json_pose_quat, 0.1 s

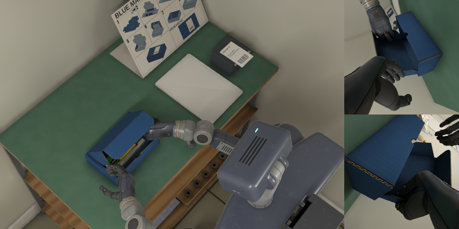R 560 -106 116, 99 -11 -8, 11 99 1, 0, tips 14 36 123, 23 48 125, 5 50 119, -10 43 55, -22 41 51. L 468 148 132, 90 23 -37, -26 97 -2, 42, tips 15 -18 124, 21 -75 125, 4 -75 125, -12 -75 122, -27 -78 109. Base. Camera -93 506 1604, 33 -40 -85, -75 -66 2
{"right": {"position": [0.560, -0.106, 0.116], "rotation": [0.677, 0.042, 0.734, -0.033], "gripper": 0.000, "thumb": [0.014, 0.036, 0.123], "index": [0.023, 0.048, 0.125], "middle": [0.005, 0.050, 0.119], "ring": [-0.010, 0.043, 0.055], "little": [-0.022, 0.041, 0.051]}, "left": {"position": [0.468, 0.148, 0.132], "rotation": [0.560, -0.114, 0.818, 0.064], "gripper": 0.042, "thumb": [0.015, -0.018, 0.124], "index": [0.021, -0.075, 0.125], "middle": [0.004, -0.075, 0.125], "ring": [-0.012, -0.075, 0.122], "little": [-0.027, -0.078, 0.109]}, "base": [0.000, 0.000, 0.000]}

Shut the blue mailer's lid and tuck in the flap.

{"right": {"position": [0.560, -0.104, 0.111], "rotation": [0.673, 0.039, 0.738, -0.034], "thumb": [0.023, 0.062, 0.111], "index": [0.018, 0.032, 0.117], "middle": [0.005, 0.050, 0.118], "ring": [-0.010, 0.043, 0.056], "little": [-0.021, 0.041, 0.051]}, "left": {"position": [0.475, 0.153, 0.170], "rotation": [0.477, -0.231, 0.845, 0.068], "thumb": [0.015, -0.019, 0.124], "ring": [-0.012, -0.076, 0.122]}}
